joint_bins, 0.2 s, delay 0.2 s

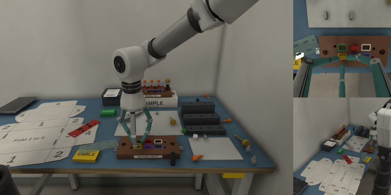R joints 74 85 -115 127 -121 58 -12, 249 -337 50, 4 -1 -100, -44 -90 -1, 22, tips 0 -16 199, 18 10 200, -14 8 200. Torso joints 526. Base. Camera -220 -435 435, 91 11 -41, 10 -99 -4

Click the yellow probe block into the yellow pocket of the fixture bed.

126 124 127 123 130 126 127 7 128 131 128 125 126 128 131 126 128 128 128 128 128
